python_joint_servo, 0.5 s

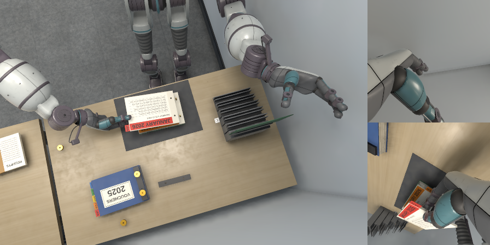R joints 35 65 -65 103 119 -47 89, 450 -184 105, -8 100 -1, 0 -1 -100, 1, tips 21 47 153, 30 67 155, 6 69 154. L joints 2 12 5 130 114 31 -3, 574 371 524, 81 -17 56, -22 -97 2, 119, tips 21 14 152, 30 -130 154, 6 -130 154. Torso joints 569. Base. Camera 703 12 1189, -19 3 -98, 13 99 1
right.servo_j([0.606, 1.133, -1.135, 1.798, 2.072, -0.829, 1.546])
right.gripper.move(0.001)
right.move_thumb(0.021, 0.047, 0.153)
right.move_index(0.030, 0.067, 0.155)
right.move_middle(0.006, 0.069, 0.154)
left.servo_j([0.032, 0.213, 0.091, 2.266, 1.983, 0.541, -0.053])
left.gripper.move(0.119)
left.move_thumb(0.021, 0.014, 0.152)
left.move_index(0.030, -0.130, 0.154)
left.move_middle(0.006, -0.130, 0.154)
torso.move(0.569)
base.move(0.000, 0.000, 0.000)

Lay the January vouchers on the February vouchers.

right.servo_j([0.617, 1.100, -1.149, 1.782, 2.055, -0.848, 1.576])
right.gripper.move(0.000)
right.move_thumb(0.024, 0.073, 0.142)
right.move_index(0.029, 0.051, 0.147)
right.move_middle(0.006, 0.062, 0.151)
left.servo_j([0.032, 0.212, 0.091, 2.265, 1.982, 0.541, -0.052])
left.move_thumb(0.021, 0.013, 0.152)
